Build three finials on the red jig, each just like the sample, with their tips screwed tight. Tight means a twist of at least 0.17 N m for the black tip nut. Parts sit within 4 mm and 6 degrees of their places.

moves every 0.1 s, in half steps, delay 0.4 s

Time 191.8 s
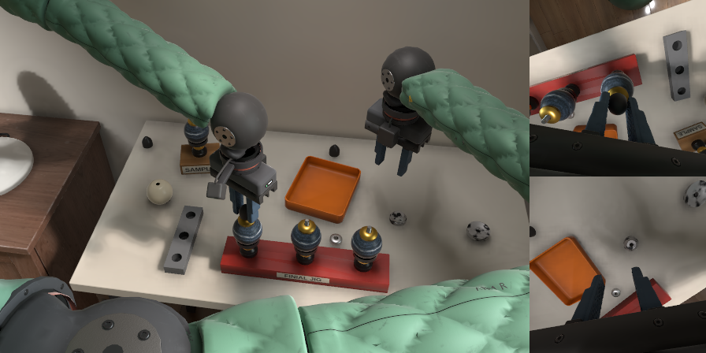C545 R559691446500600500576500435039e600620327 L490691417500600500430500571024e381593465

L498498499500528500500
L497496497
L497496497500492500500
L498496499500454500500e508502498
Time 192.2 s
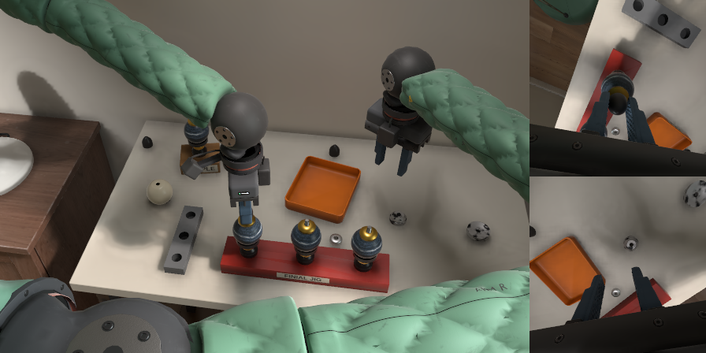C545 R559691446500600500576500435039e600620327 L490691417500600500503500600024e380595466

L498498499500414500500
L498496499502394500500e510498498
L498496499502388500500
L498496499500388498500e508500498
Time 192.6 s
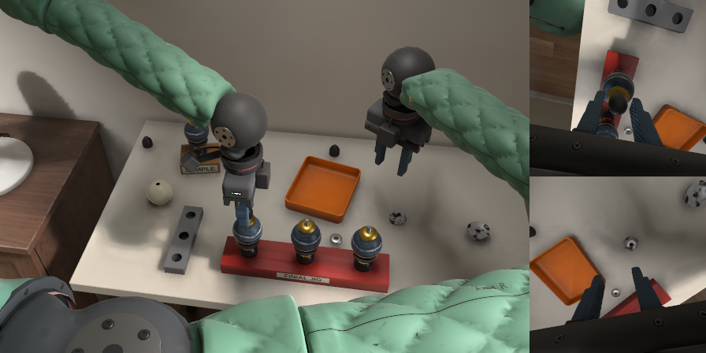C545 R559691446500600500576500435039e600620327 L489691417500600500515500599036e380595466

L498500499500390498500
L498498499500388500500e508498498
L498498499500388500500
L498496499500388500500e510498498
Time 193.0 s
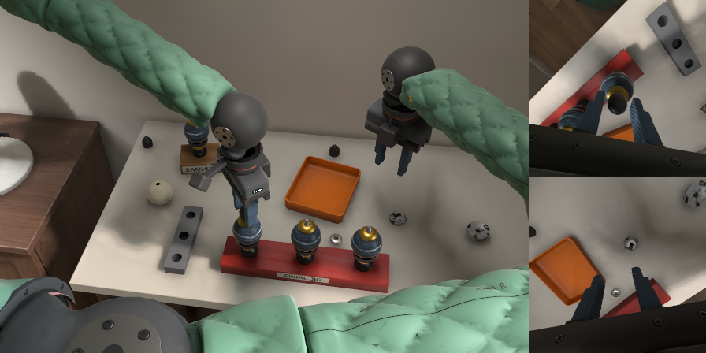C545 R559691446500600500576500435039e600620327 L489691417500600500455500589036e381593465

L498496499500390500500
L498496499500388500500e510496498
L498498499500386500500
L498496499500390500500e511492495
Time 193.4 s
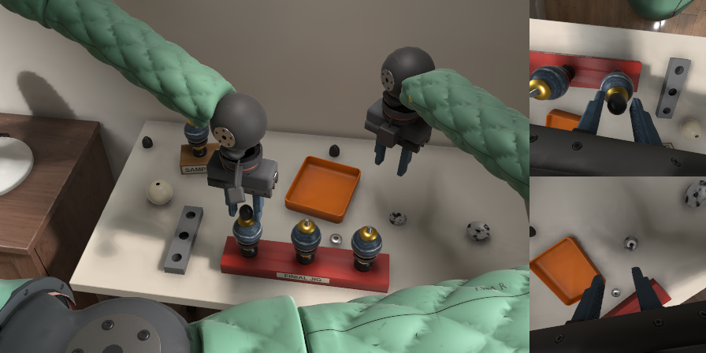C545 R559691446500600500576500435039e600620327 L489691417500600500404500529036e381592465

L496498499500388500500
L498496499500390500500e511492495
L498496499500388500500
L498496499500388500500
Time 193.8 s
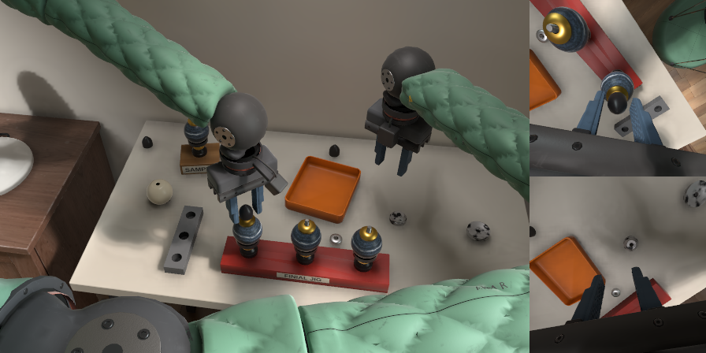C545 R559691446500600500576500435039e600620327 L490691417500600500412500452036e382589464

L497498497500390500500e510496498
L498498499500390498500
L498496499500390500500e513490495
L498498499500388500500
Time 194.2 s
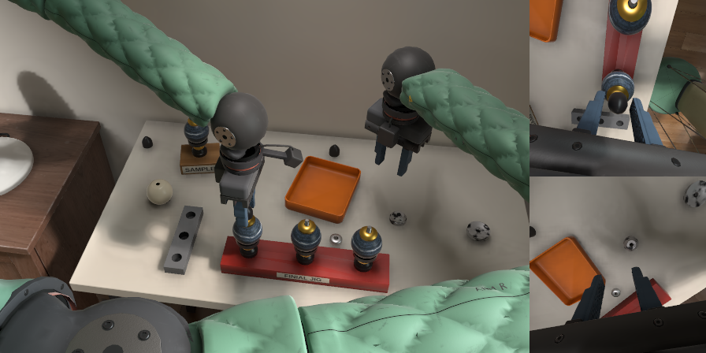C545 R559691446500600500576500435039e600620327 L490691417500600500485500401036e383586463

L500496498500388500500e515488492
L498498499500390500500
L496496499500390500500e513488493
L496496499502388500500
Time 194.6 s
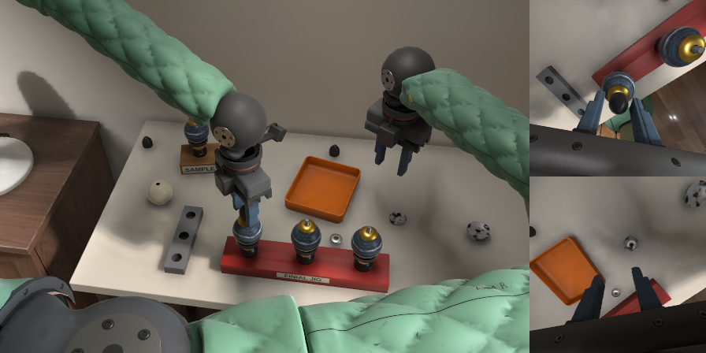C545 R559691446500600500576500435039e600620327 L489691417500600500561500421036e384582462

L498496499502390500500e515486492
L497498497500388498500
L498498499500396498500e513488493
L498496499500432500500
